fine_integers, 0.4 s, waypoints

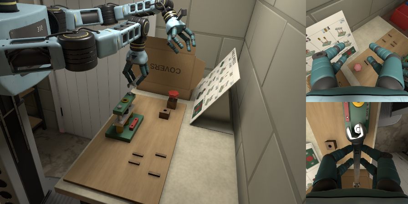R 443 152 1037, -1 -1 -100, -98 19 0, 14, tips 18 -15 130, 19 16 131, -19 13 131, -19 -14 131. L 634 238 1173, 49 -59 -64, -77 -64 0, 53, tips 19 35 131, 19 -34 131, -19 -34 131, -19 34 131. Base. Camera 563 -669 1443, -4 85 -52, 99 9 7
44256,15190,103739,19910,-24149,60,1418,1843,-1472,13015,1857,1566,13084,-1857,1346,13088,-1857,-1424,13066,63379,23766,117257,23171,-10803,10868,5287,1857,3469,13068,1857,-3438,13090,-1857,-3424,13143,-1857,3403,13082,0,0,0

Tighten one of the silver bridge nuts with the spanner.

43529,17246,101919,19967,-24227,5,0,1853,814,11879,1857,-1871,10998,-1857,-1915,11014,-1857,1948,10986,63407,23664,117264,23174,-10807,10860,5346,1857,3492,13070,1857,-3488,13063,-1857,-3469,13099,-1857,3453,13055,1,3,-1
